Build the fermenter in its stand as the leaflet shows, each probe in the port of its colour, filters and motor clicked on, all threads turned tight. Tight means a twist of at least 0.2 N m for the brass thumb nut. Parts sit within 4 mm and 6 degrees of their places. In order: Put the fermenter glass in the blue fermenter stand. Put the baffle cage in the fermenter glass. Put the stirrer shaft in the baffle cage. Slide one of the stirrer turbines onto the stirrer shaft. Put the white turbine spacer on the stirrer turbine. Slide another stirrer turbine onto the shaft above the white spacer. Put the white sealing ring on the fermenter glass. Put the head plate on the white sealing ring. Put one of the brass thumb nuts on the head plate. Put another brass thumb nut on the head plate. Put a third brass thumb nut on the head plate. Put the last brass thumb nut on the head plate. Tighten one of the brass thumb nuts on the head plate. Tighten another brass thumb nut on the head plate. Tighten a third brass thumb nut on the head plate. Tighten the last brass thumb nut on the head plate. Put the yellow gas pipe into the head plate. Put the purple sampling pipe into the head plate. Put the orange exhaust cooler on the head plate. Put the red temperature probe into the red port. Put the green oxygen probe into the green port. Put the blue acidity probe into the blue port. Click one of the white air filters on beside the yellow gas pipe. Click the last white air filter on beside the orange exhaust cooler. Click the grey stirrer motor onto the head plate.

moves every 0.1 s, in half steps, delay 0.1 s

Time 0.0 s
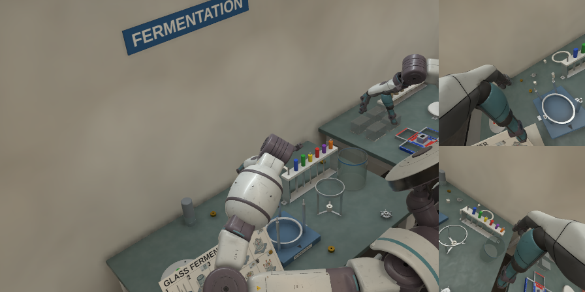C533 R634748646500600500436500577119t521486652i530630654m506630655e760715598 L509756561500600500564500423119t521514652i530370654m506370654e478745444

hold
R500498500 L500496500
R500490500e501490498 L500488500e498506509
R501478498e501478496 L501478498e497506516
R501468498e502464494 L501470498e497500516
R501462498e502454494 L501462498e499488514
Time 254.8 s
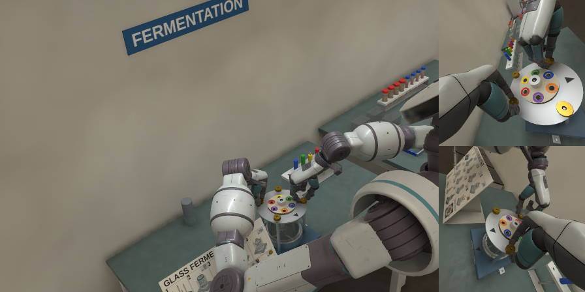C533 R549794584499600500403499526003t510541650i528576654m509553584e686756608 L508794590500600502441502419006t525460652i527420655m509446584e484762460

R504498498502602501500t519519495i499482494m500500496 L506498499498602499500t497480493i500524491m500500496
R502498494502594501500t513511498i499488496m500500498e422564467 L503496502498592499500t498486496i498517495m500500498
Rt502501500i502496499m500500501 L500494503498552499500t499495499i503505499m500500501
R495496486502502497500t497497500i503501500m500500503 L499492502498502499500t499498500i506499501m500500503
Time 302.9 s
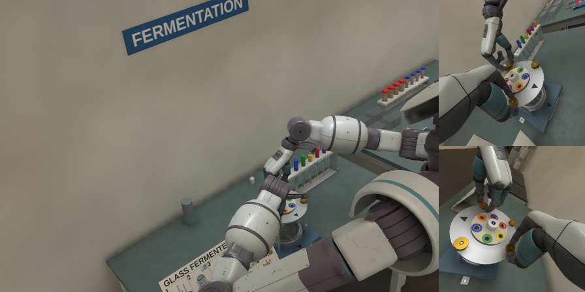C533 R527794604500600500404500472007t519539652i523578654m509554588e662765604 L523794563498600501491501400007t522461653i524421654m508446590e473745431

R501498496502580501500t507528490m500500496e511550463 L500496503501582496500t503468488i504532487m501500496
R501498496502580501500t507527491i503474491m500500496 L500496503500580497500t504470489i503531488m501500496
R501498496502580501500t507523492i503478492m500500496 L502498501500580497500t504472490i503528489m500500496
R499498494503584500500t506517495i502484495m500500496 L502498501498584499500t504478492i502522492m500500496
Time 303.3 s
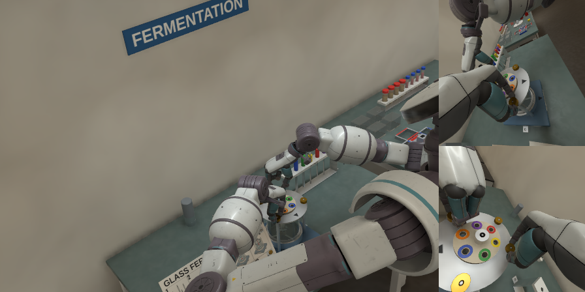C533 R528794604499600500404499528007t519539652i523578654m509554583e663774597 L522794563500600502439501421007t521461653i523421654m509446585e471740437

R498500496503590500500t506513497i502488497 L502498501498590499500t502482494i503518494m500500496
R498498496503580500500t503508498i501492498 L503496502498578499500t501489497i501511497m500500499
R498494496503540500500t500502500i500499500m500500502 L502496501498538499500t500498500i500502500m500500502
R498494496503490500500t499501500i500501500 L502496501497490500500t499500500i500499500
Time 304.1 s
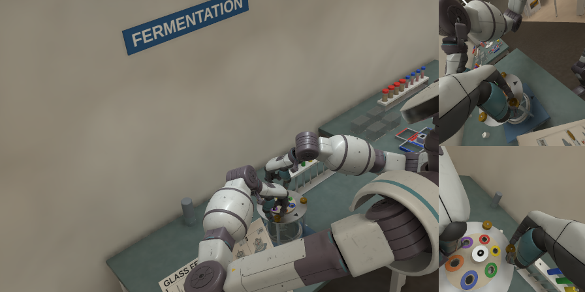C533 R527793603499600502410499543011t519536653i523580655m509554582e661775597 L523793563500600500427501432010t521463653i523419654m509446584e471740438

R499500504497420500500t500498499 L498502499503418500500t501502500
R498500503497422500500t500499500 L498502499503420500500i500499500
R499498502497422500500t501498501m500500503 L500500500502422501500m500500501
R499500502497418500500m500501505 L501500498503418502500t500503500m500500505
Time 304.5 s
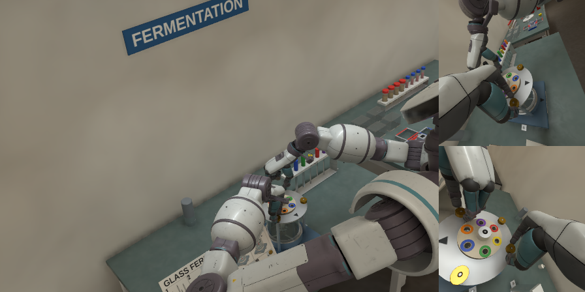C533 R527794603499600501401499489014t519534652i523583655m509554582e662767603 L522793563501600501475501403013t522465653i523417654m509446584e472743431

R499500502497412500500 L501500498503412502500m500500503e519546515
R499498502497406500500t501500500m500501504 L501504498503406502500m500500503
R497492500497402498500t501500500 L500506500500400503500m500500503
R497494500497424498500t501504500i500497500m500499506 L501508498500422503500t500497501i500501501m500500505
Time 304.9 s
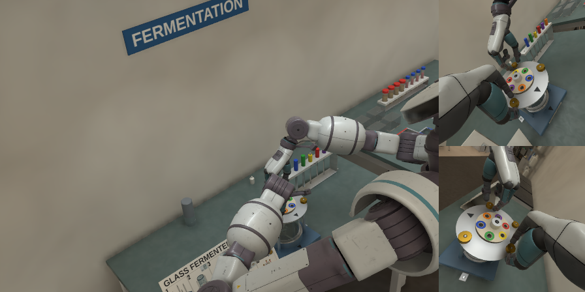C533 R527794603498600500426499433016t520533653i523583655m509555588e651760606 L523793563500600502536501407015t521467653i523417654m509446588e477754437

R497498500498468499500i501496500 L500502500500468503500i500503501
R500506500498520499500t501504499i501496499m500499503 L500500500500522503500t500496500i500504500
R504502498501566498500t502517495i503483495m500500498 L500498500500566503500t500494499i500506499e473446454
R504500498500590500500t504530489i505471489m500499496 L500498500499590502500t501485496i502514496m500500497
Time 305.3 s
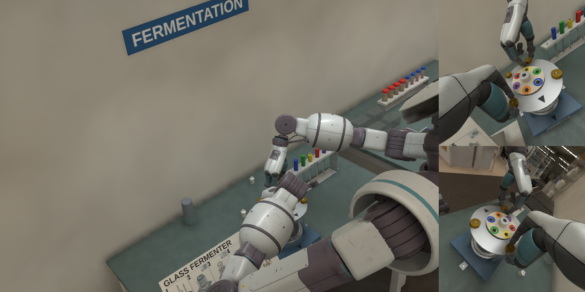C533 R527794604500600499434499425010t521537653i524580654m509554593e651760606 L523794563499600501546502411011t522465653i523420655m509446593e477754437

R503498500500594503500t506540483i507461482 L499498502500594500500t502479493i504522492m500501496
R502498497500588503500t508540482i507461481m500500496 L500500503500590497500t501481494i503521493m500500496
R502498497502584501500t510539483i506462482m500500496 L500498500501584496500m500500496
R502498497502580501500t511535486i506466485m500500496 L500498500501580496500t502477493i504523492m500500496
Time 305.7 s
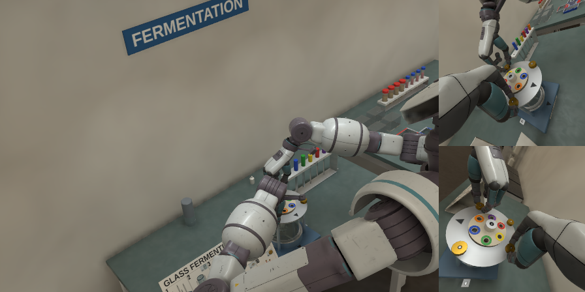C533 R527794603499600500402499479005t516540652i524578654m509554587e663766604 L522794563499600501484501401007t521462653i523421654m509446588e472742432

R502498497502578501500t510529490i504472489m500500496 L500498500500578497500m500500496
R501498496502578501500t510524492i504477492m500500496 L502498501500578497500t503479494i504522493m500500496
R500498497502580501500t509519494i503482494m500500496 L502498501498580499500t502482495i503519494m500500496
R499498494502586501500t507514496i502487496m500500497 L502498501498586499500t502485496i502517495m500500496
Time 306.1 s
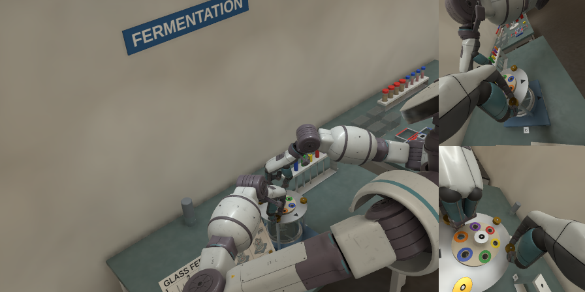C533 R528794604499600500406499533007t519539652i524578654m509554582e663773598 L522794563500600502435502424007t521462653i524421655m509446583e470739438

R498498493503592500500t505512497i501489497 L503498500498592499500t502487496i502514496e502502582
R496496495503566500500t502506499i501495499m500501500 L503496500498564499500t501494499i501506499m500499500
R496494495503522500500t499500500i500499500m500500502 L500496500498520499500t500499500i501500500m500500502
R498496496503470500500i501500500 L501494498497470500500t500499500i500499500
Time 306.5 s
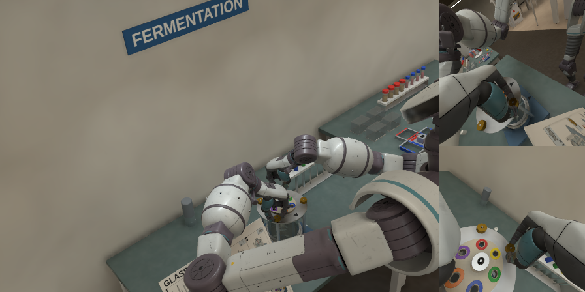C533 R528794604499600501434499575009t519537653i524578654m509554580e655779593 L523794564501600501406502465009t521463653i523421655m509446581e470739449

R500500497501432498500t501501500i500501500 L500492497499432502500t500500499
R500500500500414500500t501501499 L501492496502414501500t500500499i500500499
R499500502499414502500t501499499i500501499 L500496497503414500500t500501500i500499500
R499500502499418502500i500502499 L500500497503418500500t500503500i500498500e510522445
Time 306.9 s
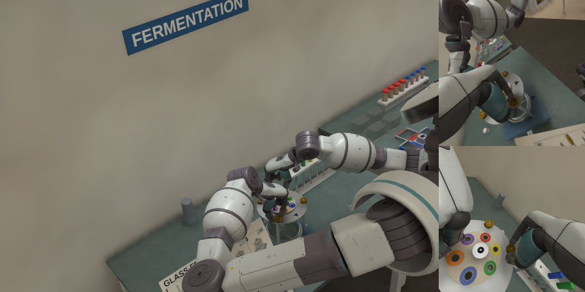C533 R527794603499600502407499538011t519536653i523581655m509554582e663772599 L523793563500600501431501427010t521464653i524419655m509446582e470738437

R499500504497420500500t500499500 L498502499503418500500t500502500i500498500
R499500504497420500500t502497501i499503501m500500510 L498504499503418500500t501502500m500500504
R498498503497418500500t502503500i499499500 L498498499503416502500
R499500502497414500500t502513497i501489497m500501505 L501500498502414501500i499500500m500500506
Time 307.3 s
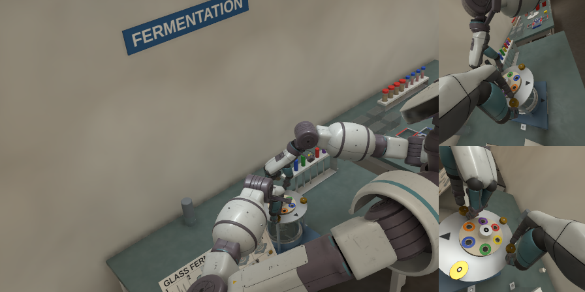C533 R527794603499600501402499482014t520534653i523584654m509553588e662764605 L522793563501600501481501402014t521466653i523417655m509446584e472744431

R497498500496410499500t501499501i500500501m499501503 L501500498503410502500m499500506
R497494500496404499500t500503500i500497500m499501501 L500504500502404504500t500501500m500500503
R497490500498406499500t501511497i502489497m500500497 L500506500502404504500m500500503
R497492500498436499500t501514497i502487497 L502506501502434501500
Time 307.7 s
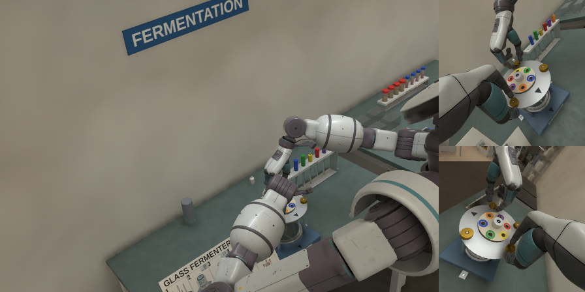C533 R527793603499600499432499427011t522537653i523581654m508554592e649758608 L523793563500600501543501410015t521467653i523417655m509446590e479757439

Rt500509498i501492498m500500496 L503502500500472503500m500499502
Rt499505499i500495499m500500496
Rt499503499i500497499m500500496 L501498498500500503500m500499501
Rt500506499i501495499m500500496 Lt500499500i500501500
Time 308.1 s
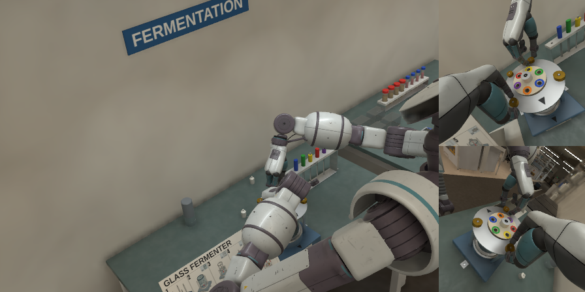C533 R527793603499600499447499415010t522537653i523580654m509554586e645756608 L523794563499600501560502420015t521467653i523417655m509446592e481761442

R500500497500506500500t501518495i503483495 L500500500500508500500t500496500i501504500
R501504498500520500500t503533488i505470489 L501500498499522502500
R502506497500552500500t504538484i506465485m500501498 L501498498499552502500t500497500i500503500
R502504497500582500500t504536485i506467486m500501497 L500498500500582500500t501490498i501511497m500500499e466434443
